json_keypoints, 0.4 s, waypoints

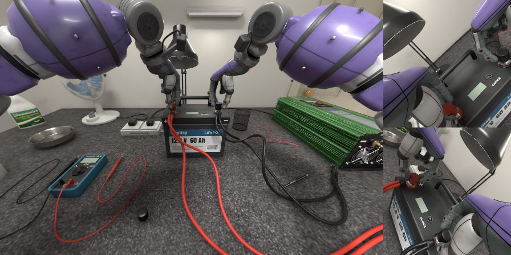R 615 -94 213, -1 -1 -100, 82 57 -1, 23, tips 16 28 124, 25 66 125, 6 66 126, -10 42 57. L 613 63 215, -1 1 -100, -98 22 1, 24, tips 15 -27 124, 23 -66 125, 6 -66 125, -10 -40 61. Base. Head 0 29. Camera 202 0 347, 88 0 -48, 0 -100 0
{"right": {"points": [616.5, -93.1, 332.6, 597.5, -106.3, 212.9, 632.8, -81.7, 212.4], "thumb": [16.0, 27.9, 123.8], "index": [24.8, 65.7, 125.2], "middle": [5.7, 66.4, 125.6], "ring": [-9.9, 42.2, 57.4]}, "left": {"points": [613.9, 61.6, 335.3, 591.4, 67.6, 215.6, 634.3, 58.2, 215.1], "thumb": [15.2, -27.2, 124.0], "index": [23.4, -66.1, 125.1], "middle": [6.3, -66.3, 125.4], "ring": [-9.8, -40.5, 61.3]}, "base": [0.0, 0.0, 0.000], "head": [0.000, 0.498]}

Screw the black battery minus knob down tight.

{"right": {"points": [616.5, -94.1, 333.2, 614.1, -110.7, 213.1, 618.6, -76.5, 213.2], "thumb": [15.1, 32.4, 124.3], "index": [23.8, 62.2, 125.4], "middle": [6.3, 62.0, 125.7], "ring": [-9.9, 40.2, 65.9]}, "left": {"points": [614.2, 62.5, 335.3, 603.7, 56.0, 215.3, 622.7, 69.4, 215.2], "thumb": [15.2, -32.2, 124.3], "index": [23.6, -62.1, 125.1], "middle": [6.3, -61.3, 125.4], "ring": [-9.8, -40.0, 66.3]}}
